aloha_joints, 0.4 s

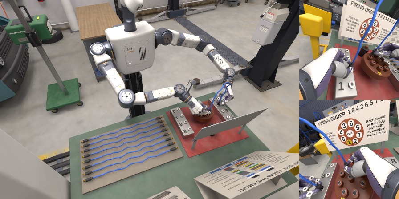R joints 63 -6 -90 77 0 -58 142, 576 268 119, 29 77 -56, 95 -32 5, 0, tips 21 38 123, 16 60 125, 6 45 63, -10 43 56, -22 42 51. L joints 8 71 -23 81 143 -41 -21, 529 410 81, 10 -81 -57, -100 -9 -5, 0, tips 17 -38 123, 16 -61 125, 6 -46 62, -10 -43 56, -22 -42 51. Torso joints 789. Base. Camera 1010 -290 902, -63 26 -73, 41 91 -4
[0.136, 1.231, -0.400, 1.409, 2.492, -0.713, -0.372, 0.00, 0.017, -0.038, 0.123, 0.016, -0.061, 0.125, 0.006, -0.046, 0.062, -0.010, -0.043, 0.056, -0.022, -0.042, 0.051, 1.093, -0.099, -1.567, 1.351, 0.004, -1.009, 2.484, 0.00, 0.021, 0.038, 0.123, 0.016, 0.060, 0.125, 0.006, 0.045, 0.063, -0.010, 0.043, 0.056, -0.022, 0.042, 0.051, 0.789, 0.000, 0.000, 0.000]

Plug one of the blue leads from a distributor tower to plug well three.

[0.150, 1.243, -0.410, 1.420, 2.475, -0.714, -0.340, 0.00, 0.021, -0.074, 0.103, 0.024, -0.022, 0.102, 0.006, -0.046, 0.062, -0.011, -0.043, 0.056, -0.022, -0.042, 0.051, 1.103, -0.097, -1.554, 1.357, 0.039, -1.011, 2.459, 0.00, 0.021, 0.073, 0.103, 0.024, 0.022, 0.103, 0.006, 0.045, 0.063, -0.011, 0.043, 0.056, -0.022, 0.042, 0.051, 0.789, 0.000, 0.000, 0.000]
